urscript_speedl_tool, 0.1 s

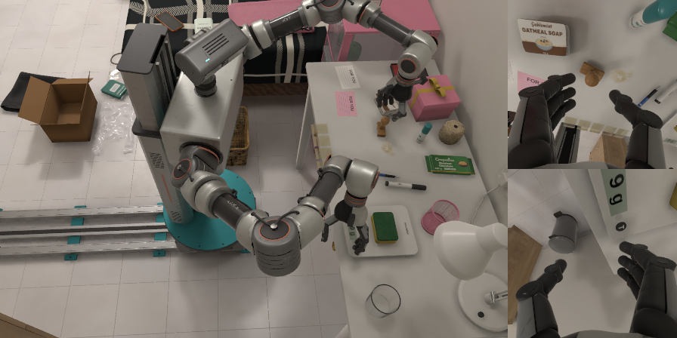R 281 1135 445, -11 89 -45, 97 0 -25, 80, tips 0 -50 145, 23 48 146, 0 48 147, -23 48 146. L 496 1091 914, 0 100 0, 28 0 -96, 51, tips 0 35 145, 23 -34 146, 0 -34 146, -23 -34 146. Base. Camera 1215, 2 85 52, 100 -2 0

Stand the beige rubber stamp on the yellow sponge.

speedl(in_tool([-0.044, -0.063, -0.035, 0.00, 0.00, 0.00]), a=5) # right
rq_move(93) # right
set_thumb([0.000, 0.000, 0.000]) # right
set_index([0.000, 0.000, 0.000]) # right
set_middle([0.000, 0.000, 0.000]) # right
set_ring([0.000, 0.000, 0.000]) # right
speedl(in_tool([0.000, 0.000, 0.000, 0.00, 0.00, 0.00]), a=5) # left
rq_move(151) # left
set_thumb([0.000, 0.000, 0.000]) # left
set_index([0.000, 0.000, 0.000]) # left
set_middle([0.000, 0.000, 0.000]) # left
set_ring([0.000, 0.000, 0.000]) # left
set_base([0.000, 0.000, 0.00])
